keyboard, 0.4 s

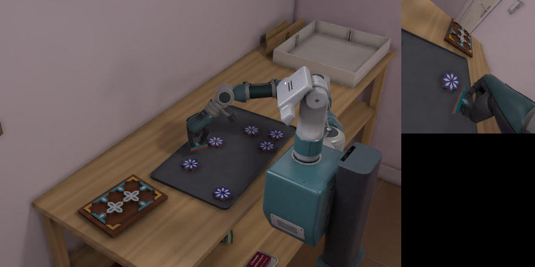R -15 1189 1627, -7 99 13, -91 -2 -42, 8, tips 15 30 124, 16 61 125, 7 45 63, -10 43 56, -22 42 51. Base. Camera 2091, 0 58 82, 100 0 0

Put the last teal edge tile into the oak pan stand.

> a63 s94 q6 x8
